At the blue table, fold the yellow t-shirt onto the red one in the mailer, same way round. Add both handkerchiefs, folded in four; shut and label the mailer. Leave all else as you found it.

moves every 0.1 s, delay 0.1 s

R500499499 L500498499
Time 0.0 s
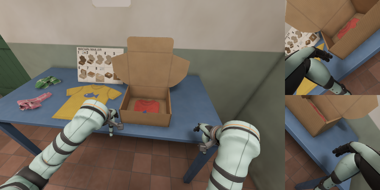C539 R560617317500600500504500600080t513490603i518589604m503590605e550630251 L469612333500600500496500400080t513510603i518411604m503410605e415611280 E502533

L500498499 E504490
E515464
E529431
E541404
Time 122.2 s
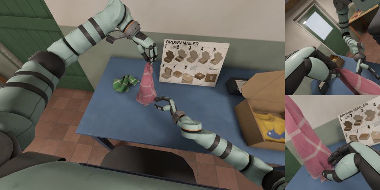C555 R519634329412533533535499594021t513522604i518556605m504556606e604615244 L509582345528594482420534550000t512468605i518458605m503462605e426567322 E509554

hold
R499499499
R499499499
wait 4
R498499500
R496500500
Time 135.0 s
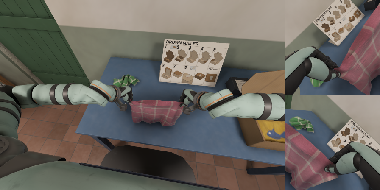C555 R544619319483598502497497600000t513534605i517543606m504540606e623561274 L486624327517598497461504408000t513467605i518457606m503463605e394581300 E509554

R502511512 L501511509
R502511512 L502510510
R502510512 L502510511
R502510513 L501509512e504501503
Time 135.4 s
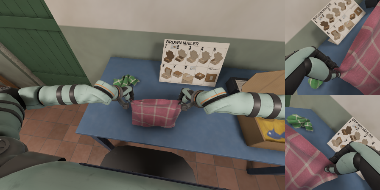C555 R545625325483598502497497600000t513534605i517543606m504540606e622565275 L487630331517598497461504408000t513467605i518457606m503463605e396583299 E509554

R502510513 L501509512e504500503
R502510513 L502509511
R503510513 L502509511
R502510513e495503506 L501509512
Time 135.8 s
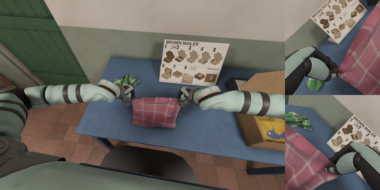C555 R546630331483598502497497600000t513534605i517543606m504540606e620567276 L487635337517598497461504408000t513467605i518457606m503463605e398584300 E509554

R502509513 L502508512
R502509513 L502508512
R502510513 L502508511
R502510513 L502509511
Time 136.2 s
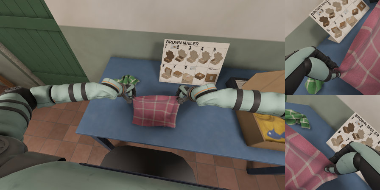C555 R547635337483598502497497600000t513534605i517543606m504540606e618569278 L488639343517598497461504408000t513467605i518457606m503463605e400586301 E509554

R502510513 L502509511
R502510513 L501509512
R502509513 L501508512
R502508513 L502507512
